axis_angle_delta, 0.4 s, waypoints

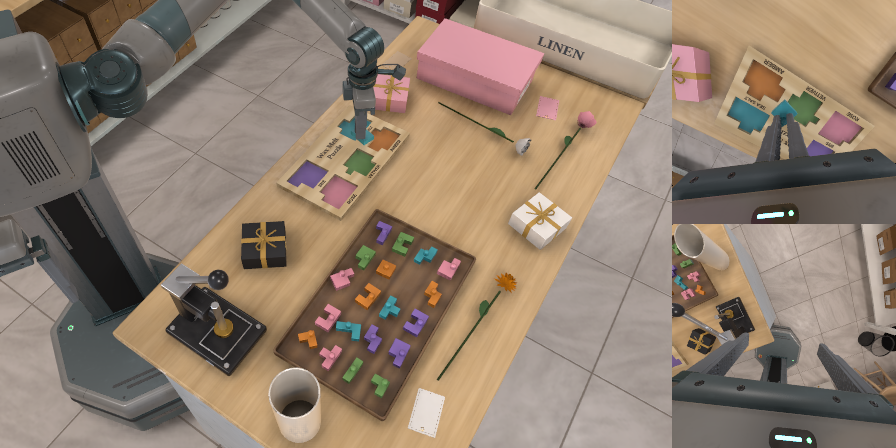R 520 1 402, 0 0 -100, 0 -100 0, 128. L 156 757 86, 0 0 -100, 93 -36 0, 12. Base. Camera 1048 244 1142, -51 25 -82, 45 89 0

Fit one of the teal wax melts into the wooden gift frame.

right position: 0.0 0.0 0.0; rotation: 0.49 -0.85 0.19 0.1
left position: -8.7 2.0 -0.4; rotation: 0.01 0.02 1.00 14.8; gripper: 0.7
base: 0.0 0.0 0.0
